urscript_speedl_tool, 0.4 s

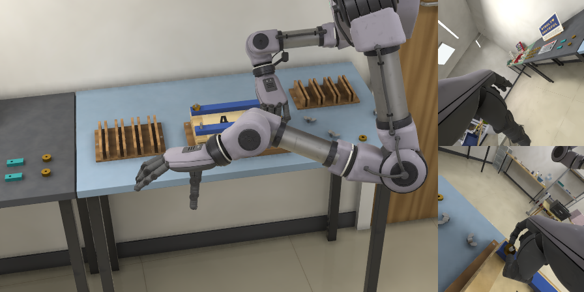R 133 1173 1726, 0 100 0, 35 0 -94, 9, tips 15 29 108, 22 62 109, 5 44 65, -12 42 58, -27 39 53. L -134 954 1149, -41 89 -22, 90 36 -23, 96, tips 15 12 123, 26 -105 124, 5 -106 125, -16 -106 122, -40 -102 103. Base. Camera 1264, -2 59 81, 100 3 0

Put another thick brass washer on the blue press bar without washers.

speedl(in_tool([0.000, 0.000, 0.000, 0.00, 0.00, 0.00]), a=5) # right
rq_move(228) # right
set_thumb([-0.002, -0.012, 0.003]) # right
set_index([0.002, 0.012, 0.004]) # right
set_middle([0.000, 0.000, 0.000]) # right
set_ring([0.000, 0.000, 0.000]) # right
set_little([0.000, 0.000, 0.000]) # right
speedl(in_tool([0.000, 0.000, 0.000, 0.00, 0.00, 0.00]), a=5) # left
rq_move(0) # left
set_thumb([0.000, 0.000, 0.000]) # left
set_index([0.000, 0.000, 0.000]) # left
set_middle([0.000, 0.000, 0.000]) # left
set_ring([0.000, 0.000, 0.000]) # left
set_little([0.000, 0.000, 0.000]) # left
set_base([0.000, 0.000, 0.000])
